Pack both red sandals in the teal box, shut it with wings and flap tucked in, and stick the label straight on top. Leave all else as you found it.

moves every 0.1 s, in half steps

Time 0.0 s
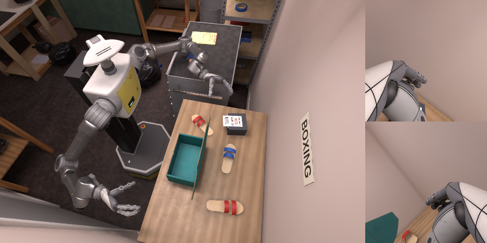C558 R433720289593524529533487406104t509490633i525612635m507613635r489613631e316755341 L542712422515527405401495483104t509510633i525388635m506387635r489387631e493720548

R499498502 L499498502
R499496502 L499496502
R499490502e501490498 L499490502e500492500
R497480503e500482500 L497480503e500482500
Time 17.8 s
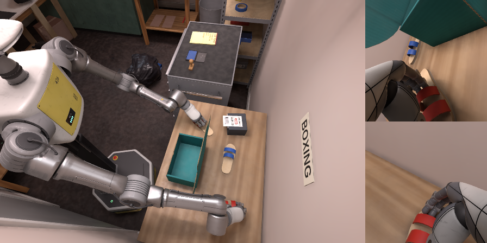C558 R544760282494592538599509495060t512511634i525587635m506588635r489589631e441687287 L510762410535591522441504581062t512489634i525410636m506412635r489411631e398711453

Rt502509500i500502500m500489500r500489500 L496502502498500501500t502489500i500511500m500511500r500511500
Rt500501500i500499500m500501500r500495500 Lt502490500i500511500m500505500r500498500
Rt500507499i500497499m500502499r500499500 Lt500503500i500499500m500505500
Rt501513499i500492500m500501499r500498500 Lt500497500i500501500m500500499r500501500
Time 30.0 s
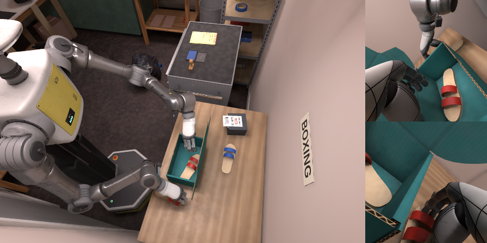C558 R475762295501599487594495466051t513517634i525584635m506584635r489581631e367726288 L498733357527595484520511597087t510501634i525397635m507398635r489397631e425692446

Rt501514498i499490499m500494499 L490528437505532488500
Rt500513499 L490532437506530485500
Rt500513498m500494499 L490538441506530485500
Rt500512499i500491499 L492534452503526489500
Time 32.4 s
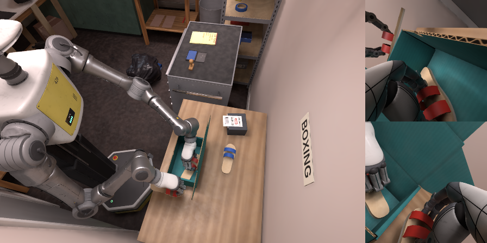C558 R474735301501599486599497487041t514522634i525580635m507580635r489575631e375724283 L498761340534592480546502589047t513482634i524419635m507418635r489417631e428692421

R498464522501482502500t497510498 L503498514500484500500t500488499
R498468522501482502500t497510498r500498500 L504498516500480500500t500488499i500506500m499503500
R498476517501486502500t497509499i500492499 L507498517500476500500t500490499i500504500m500502500r500503500
R499486510t497509499 L507496517500476500500t499492499i500503500m500501500r500501500
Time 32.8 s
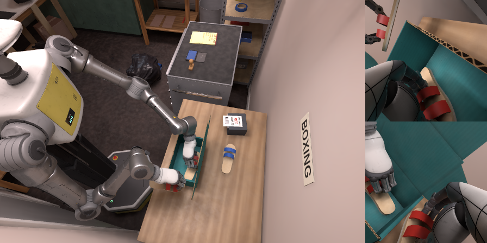C558 R474729305502599487600498498041t514523633i525580635m507580635r489574632e379722281 L500761343536592486534502594046t513482634i525420635m506419635r489417631e426695425

R498492505500498500500t496509499m500495499r500499500 L503498514499480498500t499495499i500502500m500501500
Rt496510498 L501498511499486498500t499496500i500501500
Rt496510498r501500500 Lt499498500i500501500m500500501
Rt496510498 L499496503t499498500i500501500
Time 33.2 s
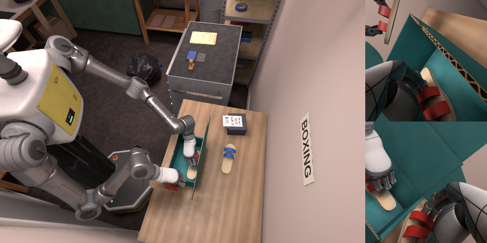C558 R474729305502599487600498499041t514522633i526579636m507580635r489574632e380722281 L501761346537592489523502597048t513483634i525419635m507418636r489417631e423697427

Rt496510498 Lt499498500i500501500
Rt496510498 Lt499498500i500499500m500500499
Rt496509498 Lt499499500
Rt496509498 Lt500499500i500501500m500500499r501500500
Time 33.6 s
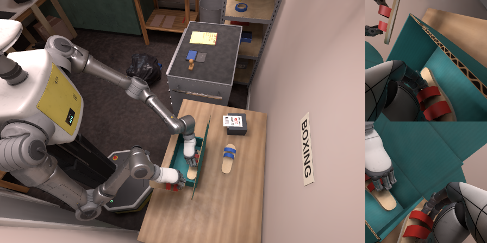C558 R474729305502599487600498499041t514523633i526579636m507580635r489574632e379722281 L501761346537592489524502597049t513484634i525418635m507418635r489417631e423697427

Rt496509498 Lt500500499i500501500m500500501r500499500
Rt496509499 Lt500501500i500501500m500499501
Rt496509499 Li500499500r500499500
Rt496509499 Lt500501500i500498500m500498500r500498500
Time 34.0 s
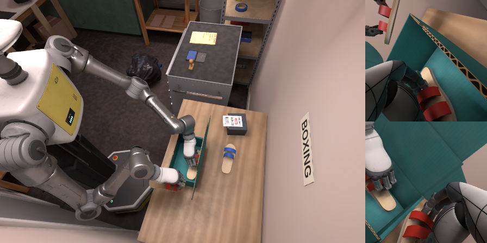C558 R474729305502599487600498499041t514523633i526579636m507580635r489574632e379722281 L501761346537592489524502597051t513485634i525418635m507417636r489416631e423697427

Rt496509498 Lt500502500i500496500m500496500r500497500
Rt495509498 Lt499505500i500492500m500491499r500494500
Rt495509498r499499499 Lt499508500i500490500m500488499r500491500
Rt495509499 Lt498510500i500489500m500489499r500489500
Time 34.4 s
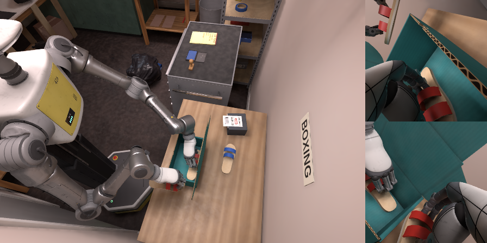C558 R474729305502599487600498499041t514523633i526579636m507580635r489574631e379722281 L501761346537592489524502597067t512491634i525408636m507406635r489409631e423697427

Rt495509499 Lt498511500i500489500m500491500r500489500
Rt495509499 Lt498510500i500490500m500492500r500489500
Rt495509499 Lt499506500
Rt495509498
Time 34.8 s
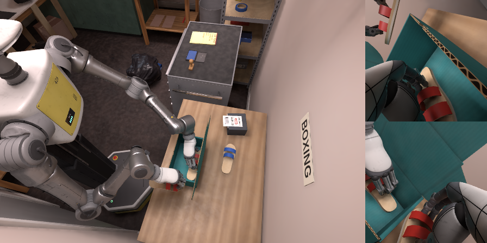C558 R474729305502599487600498499041t514522633i526579636m507580635r488574631e379722281 L501761346537592489524502597088t510502634i525398636m507398635r489397631e423697427

Rt495509498
Rt495509498m499495498
Rt495509499 Lt500499500
Rt495509499 L496492502
Rt495509499r501499500 L495482503
Rt495509499r500499500 L493460504
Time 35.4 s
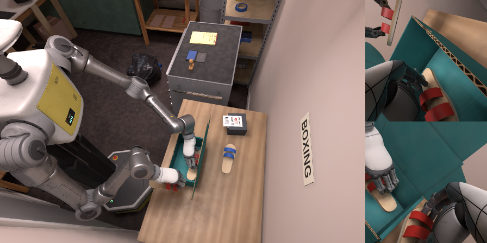C558 R474729305502599487600498499041t514522633i526579636m506580635r489574631e379722281 L501758346537592489524502597088t510501634i525397636m507397635r489396631e423697428

R497496504t495509499 L491440505
R501492513500494500500t495509499 L485420506
R506488524501488502500t495509499 L482408508498498501500
R512480539503478501500t495509499 L482412517497492504500
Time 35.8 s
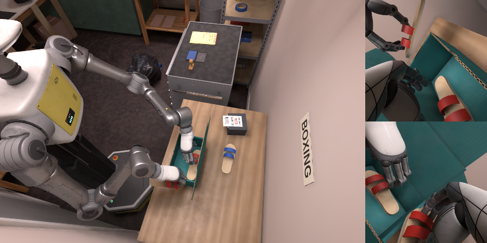C558 R476727309502599487600499505041t514522633i526579636m506580635r488574631e381722281 L498741347538592489522503597088t510501634i525397636m507397635r489396631e424696435

R517476552504468500500t495509499 L487424530496486509500
R518478557504464500500t495509499 L491442546492478514500
R515480556506464499500t495509499 L497458557491472516500
R511484553506464499500t495509499 L500468566491470516500
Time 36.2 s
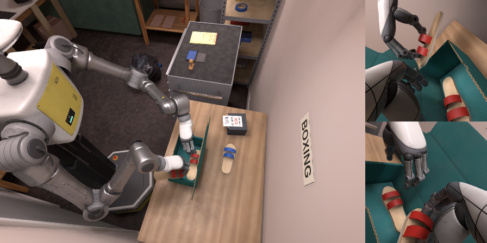C558 R480723321505600492595498532041t514522633i526579636m506580635r488574631e389720280 L497730357530595490504509599088t510501634i525397636m507397635r489396631e422696444

R509488550506464499500t495509498i499492498 L502474570491470516500
R510492547508464498500t495509498 L505476571489468517500
R508496544508464498500t495509499 L506480572490468519500e480510529
R507498542508464498500t495509499m500495499 L506480572492470518500
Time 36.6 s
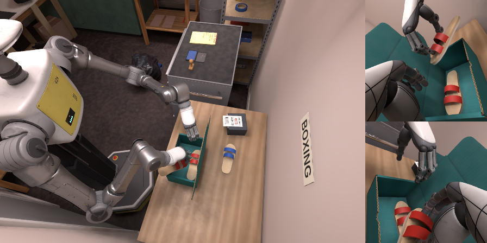C558 R482722331507600498583495556041t514522633i525579635m506580635r488574631e394718278 L498725373519597488479516596088t510501634i525397636m507397635r489396631e417698453

R509496541507464496500t495509499 L507480571491470516500
R508496539507464496500t495509499 L508478576493468516500
R507496537507464496500t495509499 L508478573493470516500
R506498536507464496500t495509499 L507480558493476513500
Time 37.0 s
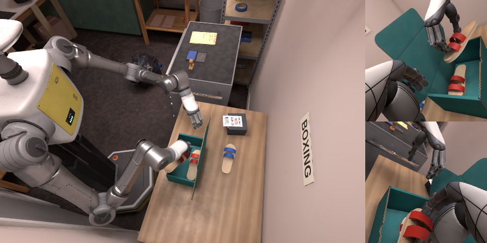C558 R485722340509599505564490576041t514522633i525580635m506580635r488573631e400715275 L500721388510598485456518588088t510501634i525397636m507397635r489396631e413698460

R507502533507464496500t495509499 L503486539496484509500
R505504529507464496500t495509499 L500492521
R502506529507464496500t495509499m500495498 L498496505500498500500
R501510527507464496500t495509499
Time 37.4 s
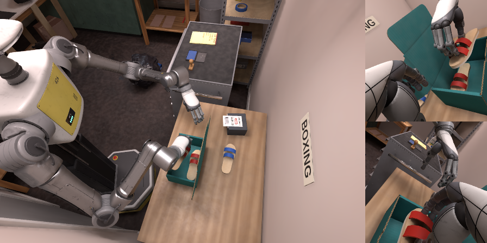C558 R486724347510599512541485590041t514522633i525580635m506580635r488573631e405711273 L500719392508598485451518585088t510501634i525397636m507397635r489396631e412698463

R500514525507464496500t495509499 L496498497500500500500
R498512522505470497500t495509499 L497498499
R497508515504480498500t495509499
R498502508502490499500t495509499
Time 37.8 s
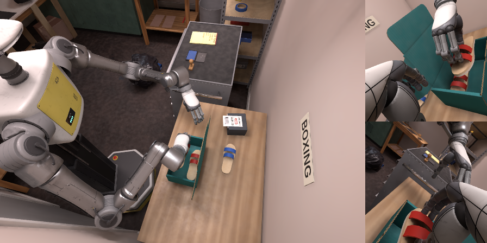C558 R486726351509598517523482595041t514522633i525580635m506580635r488573631e409708272 L500720392508598485451517585088t510501634i525397636m507397635r489396631e412698462

R498500501502496499500t495509499
R497498499t495509499
Rt495509499
Rt495509499
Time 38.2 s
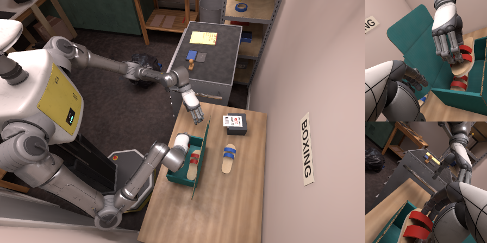C558 R486727351509598518521481596041t514522633i525580635m506580635r488573631e410708271 L500719392508598485451517585088t510501634i525397636m507397635r489396631e412698462

R496510502t495509499
R494526506501500497500t495509499
R493546508t495509499
R491562509503500496500t495509499m500494498e474522519
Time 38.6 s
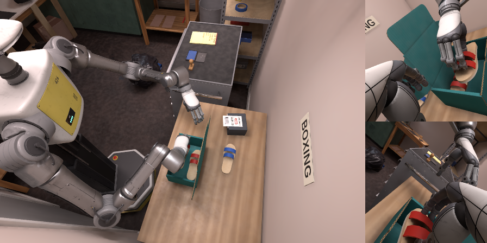C558 R486734352510598518521480596041t514522633i525580635m506580635r488573631e407710272 L500719392508598485451517585088t510501634i525397636m507397635r489396631e412698462

R489572506t495509499
R489572504t495509499
R489566501t495509499
R492558502t495509499
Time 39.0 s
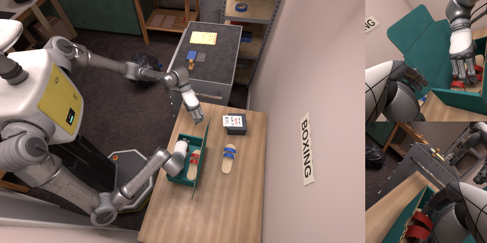C558 R484748353511598519521479595041t514522633i525580635m507580635r488573631e401714275 L500719392508598485451517585088t510501634i525397636m507397635r489396631e412698462

R494550501t495509499
R496540500t495509499
R496526500t495509499
R497516499t495509499
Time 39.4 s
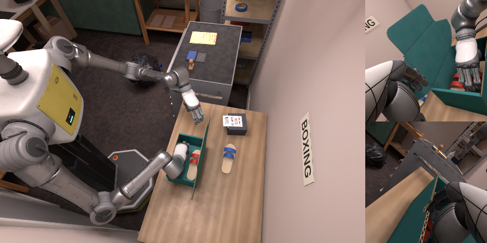C558 R483758353511598519521479595041t514522633i525580635m507580635r488573631e399715276 L500719392508598485451517585088t510501634i525397636m507397635r489396631e412698462

R497506499t495509499
Rt495509499
R498498501t496509499
Rt496509499
R498498501t496507499i499493499m500495498
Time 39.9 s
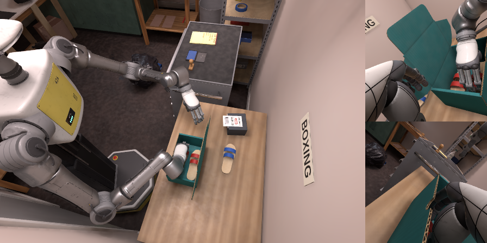C558 R483759353511598519521479595041t514522633i525580635m507580635r488573631e399716277 L500719392508598485451517585088t510501634i525397636m507397635r489396631e412698462

Rt499503500i500497500m500498500
Rt500499500i500501500m500501500
Rr500501500
Rt500499500r500502500
Rt500499500i500500499m500500499
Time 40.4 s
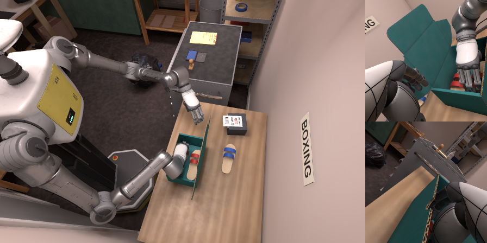C558 R483759353511598519521479595046t514520633i526582636m507582636r488574631e399716277 L500719392508598485451517585088t510501634i525397636m507397635r489396631e412698462

Rt500498500i500502500m500502500r500503500
Rt499493501i500507500m500507500r500508500
Rt498488501i499512500m500512500r500514500
Rt497483500i499512500m500512500r500516501
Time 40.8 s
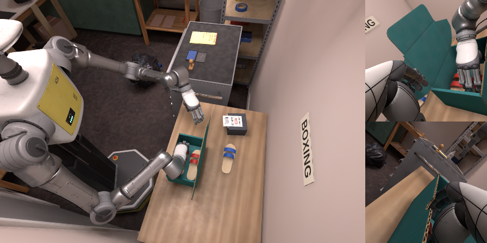C558 R483759353511598519521479595059t513514634i525589635m507589635r488582631e399716277 L500719392508598485451517585088t510501634i525397636m507397635r489396631e412698462

Rt498486500i499510500m500511500r500518500
Rt498489500i500509500m500510500r500515500
Rt499492500i500510500m500510500r500514500
hold
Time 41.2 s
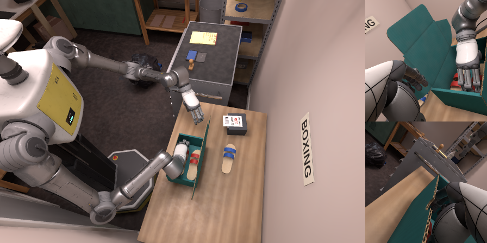C558 R483759353511598519521479595089t510497634i525603636m507603635r488603632e399716277 L500719392508598485451517585088t510501634i525397636m507397635r489396631e412698462

hold
hold
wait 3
R497496499
R497490499
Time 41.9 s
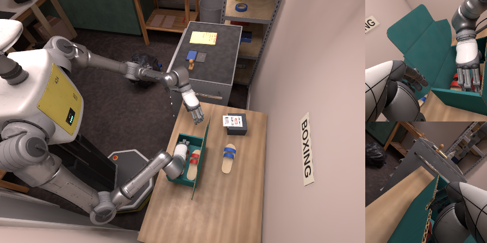C558 R483759353511598519521479595095t510495634i525607635m507606635r488607632e399716277 L500719392508598485451517585088t510501634i525397636m507397635r489396631e412698462

R499476498
R500458496e510494497
R502436495e515490494
R505420493e523486487
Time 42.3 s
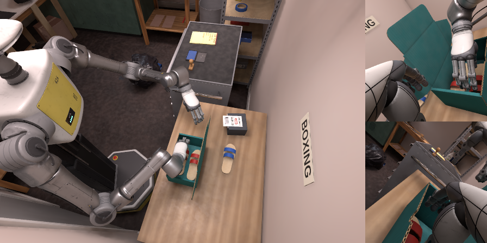C558 R484748352511598519521479595095t510495634i525607635m507606635r488607632e400714275 L500719392508598485451517585088t510501634i525397636m507397635r489396631e412698462

R507414492500502500500e525484486
R504416491500508500500
R502434492501518502500
R499460494501528502500
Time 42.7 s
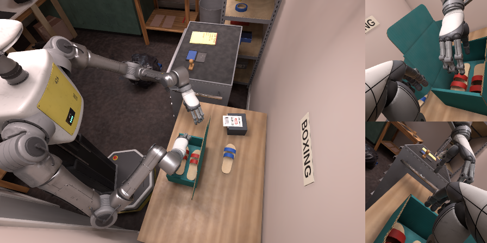C558 R485733350513598518530479593095t510495634i525607635m507606635r488607632e403712273 L500720392508598485451517585088t510501634i525397636m507397635r489396631e412698462

R500474496500536500500
R500476496499538498500
R500476496499536498500
R502478495499536498500
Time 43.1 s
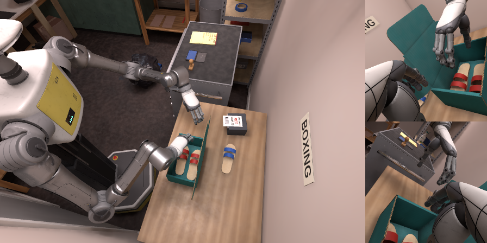C558 R486728349517598514552479583095t510495634i525607635m507606635r488607632e397717278 L500719392508598485451517585088t510501634i525397636m507397635r489396631e412698462

R503478494500536496500
R502478492501538493500e473524551
R498478488502538492500e467524552
R494478485501536490500e464520547
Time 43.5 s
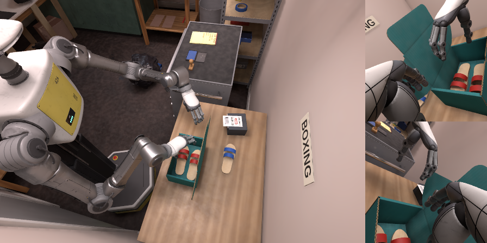C558 R487723346525596509574474562095t510495634i525607635m507606635r488607632e391722287 L500719392508598485451517585088t510501634i525397636m507397635r489396631e412698462

R487482480503534489500e458518535
R480488477505534488500e451514511 L497498499
R477492471507532484500e444510499
R479494466511530483500e441508492
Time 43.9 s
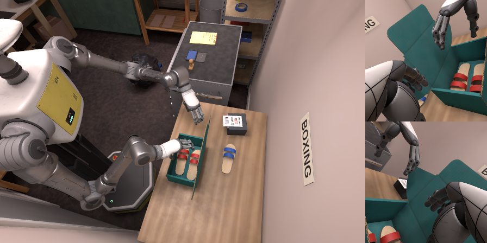C558 R484720340537593507584464540095t510495634i525607635m507606635r488607632e379725291 L500719392508598485451517585088t510501634i525397636m507397635r489396631e412698462

R484496463515528482500e436508496
R490498462517524481500e436506499
R496500468515518482500e448502497
R498502476513512486500e464500493
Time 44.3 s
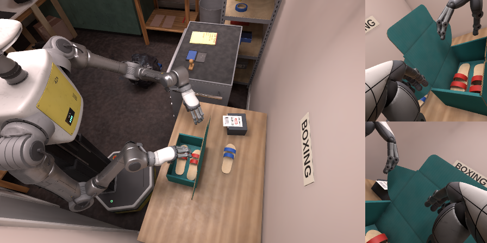C558 R483719333549586511584449521095t510495634i525607635m507606635r488607632e366726290 L500719392508598485451517585088t510501634i525397636m507397635r489396631e412698462

R498502485507506492500e483500494
hold
hold
hold
hold
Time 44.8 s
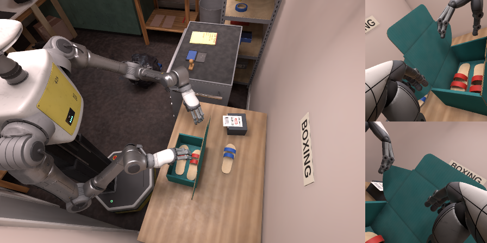C558 R483719332552585511583447519095t510495634i525607635m507606635r488607632e363726289 L500719392508598485451517585088t510501634i525397636m507397635r489396631e412698462

B498506494
B495517481
B491530467
B488541455
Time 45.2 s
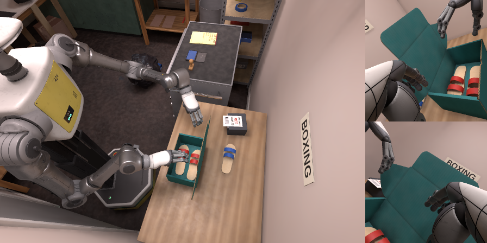C558 R477720329552585508584447513095t510495634i525607635m507606635r488607632e357726294 L498720388507599484457517589088t510501634i525397636m507397635r489396631e414698465

B485550445
B484556438
B484559435
B484560434
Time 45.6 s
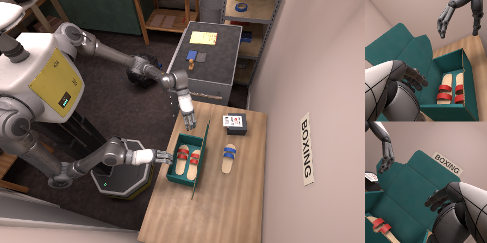C558 R459719329553585498585447497095t510495634i525607635m507606635r488607632e335726316 L491719383504598483474517595088t510501634i525397636m507397635r489396631e423698473

B484557437
B486551443
B488542452
B490532465
